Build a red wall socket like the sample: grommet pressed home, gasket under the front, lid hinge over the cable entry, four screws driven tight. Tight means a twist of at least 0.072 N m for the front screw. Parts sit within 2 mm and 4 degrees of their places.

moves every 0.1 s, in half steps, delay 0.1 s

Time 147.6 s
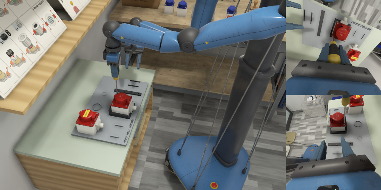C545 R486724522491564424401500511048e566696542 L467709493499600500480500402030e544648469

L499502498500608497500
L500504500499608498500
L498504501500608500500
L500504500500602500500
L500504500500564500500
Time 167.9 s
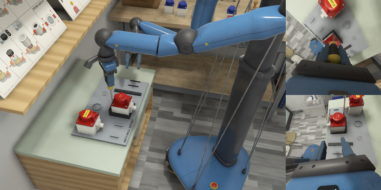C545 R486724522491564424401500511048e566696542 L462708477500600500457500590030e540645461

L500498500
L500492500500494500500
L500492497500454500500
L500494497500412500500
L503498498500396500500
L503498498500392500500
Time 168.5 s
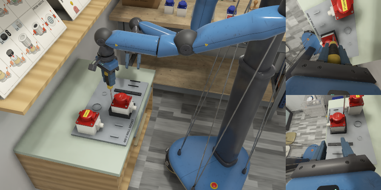C545 R485724522492564424401500511048e566696542 L461707476500600500422500562030e540645460

L503498498500392500500
L502498499500392500500
L502500499500394500500
L503500498502394499500
L504500499502392499500
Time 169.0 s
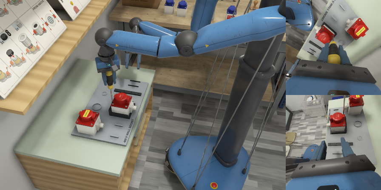C545 R485724522491564424401500511048e566696542 L462707476500600500406500465030e541646460

L503498500500392500500
L503498500500392500500
L504498502500392500500
L502498503500392500500
L502500503500392500500
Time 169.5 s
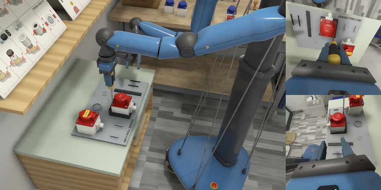C545 R486724522491564424401500511048e566696542 L463707476500600500483500401030e541648460

L501500502500392500500
L501498502500392500500
L500498503500392500500
L500500503500392500500
L500498503500392500500
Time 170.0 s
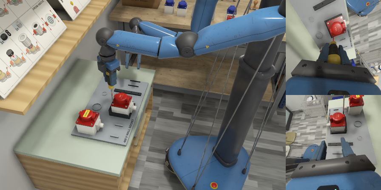C545 R486724522491564424401500511048e566696542 L463707477500600500577500436030e541648460

L500498503500392500500
L500498503500392500500
L498498501501392502500
L497498500501392502500
L497500500500400500500
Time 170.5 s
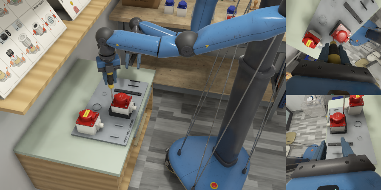C545 R486724522491564424401500511048e566696542 L462707477500600500594500534030e541647461

L498504501500438500500
L501510502500488500500
L503508500500544500500
L503504500500586500500
L504504499500604500500
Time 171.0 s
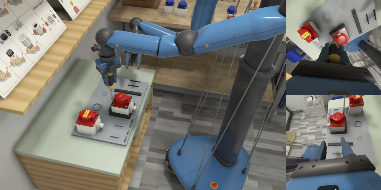C545 R486724522491564424401500511048e566696542 L462708477500600500589500546030e541646461

L503504498500608500500
L503504498500610500500
L503504498499610498500
L502504499499608498500
L500504497499608498500
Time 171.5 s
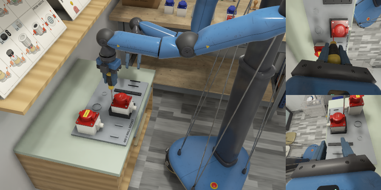C545 R486724522491564424401500511048e566696542 L463708477499600500585500447030e541648461

L502504496500608500500
L502504496500608500500
L500504497500608500500
L500504497499610498500
L499504498499610498500
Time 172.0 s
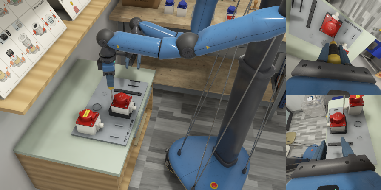C545 R486724522491564424401500511048e566696542 L463708476499600500497500400030e542648460

L499504498499608498500
L499504498500608500500
L499504498500608500500
L499504498500608500500
L499504498500608500500
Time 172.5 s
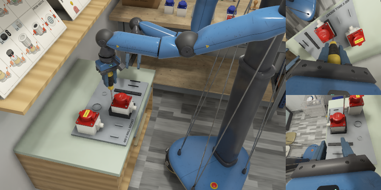C545 R486724522491564424401500511048e566696542 L462708476499600500412499452030e541647460

L497504500499608498500
L498504501499608498500
L498504501500608500500
L500504500500608500500
L501504502500608500500
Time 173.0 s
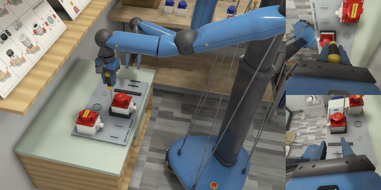C545 R486724522491564424401500511048e566696542 L462708476500600500414500551030e540645460

L501504502500600500500
L501504502500562500500
L500504500500522500500
hold
hold
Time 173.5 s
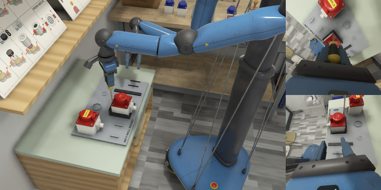C545 R486724522491564424401500511048e566696542 L462709477499600500458500591030e540645461

L500498500
L500492500500490500500
L500492497500452500500
L500496497500412500500
L503496498500396500500
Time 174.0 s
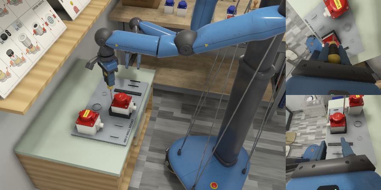C545 R485724522492564424401500511048e566696542 L461708476500600500436500577030e540646461

L503496498500394500500
L503500498502392499500
L502500499502392499500
L502500499500392500500
L502498499500392500500
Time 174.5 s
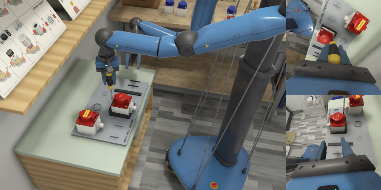C545 R486724522491564424401500511048e566696542 L462707476500600500401500485030e540646460

L504498499500392500500
L503498500500392500500
L504498502500392500500
L503498500500392500500
L501500502502392499500
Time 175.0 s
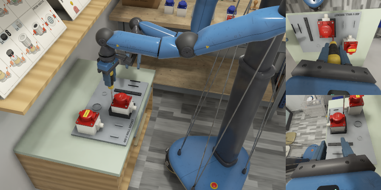C545 R486724522491564424401500511048e566696542 L463707476500600500463500407030e541648460

L502500503502392499500
L501498502500392500500
L501498502500392500500
L501498504500392500500
L501500504500392500500
